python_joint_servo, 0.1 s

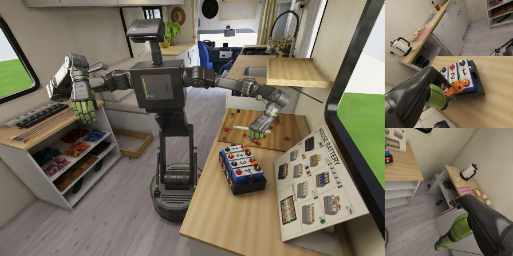R joints 86 62 -46 129 -92 95 -139, 380 -210 382, 0 -1 -100, 92 39 0, 96, tips 15 -12 123, 21 106 124, 4 106 125, -13 107 122, -28 104 102. L joints -38 67 51 96 107 -87 -67, 305 505 177, 0 0 -100, -55 84 0, 6, tips 15 -32 124, 15 -61 125, 7 -45 63, -10 -42 56, -22 -42 51. Torso joints 457. Base. Camera 1005 282 726, -82 -10 -56, -7 100 -7
right.servo_j([1.500, 1.090, -0.811, 2.250, -1.601, 1.661, -2.429])
right.gripper.move(0.096)
right.move_thumb(0.015, -0.012, 0.123)
right.move_index(0.021, 0.106, 0.124)
right.move_middle(0.004, 0.106, 0.125)
right.move_ring(-0.013, 0.107, 0.122)
right.move_little(-0.028, 0.104, 0.102)
left.servo_j([-0.664, 1.165, 0.887, 1.668, 1.863, -1.520, -1.168])
left.gripper.move(0.006)
left.move_thumb(0.015, -0.032, 0.124)
left.move_index(0.015, -0.061, 0.125)
left.move_middle(0.007, -0.045, 0.063)
left.move_ring(-0.010, -0.042, 0.056)
left.move_little(-0.022, -0.042, 0.051)
torso.move(0.457)
base.move(0.000, 0.000, 0.000)

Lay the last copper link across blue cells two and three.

right.servo_j([1.499, 1.091, -0.811, 2.250, -1.601, 1.660, -2.429])
left.servo_j([-0.601, 1.295, 0.772, 1.706, 1.951, -1.481, -1.148])
left.gripper.move(0.000)
left.move_thumb(0.017, -0.047, 0.119)
left.move_index(0.018, -0.046, 0.120)
left.move_ring(-0.010, -0.042, 0.057)
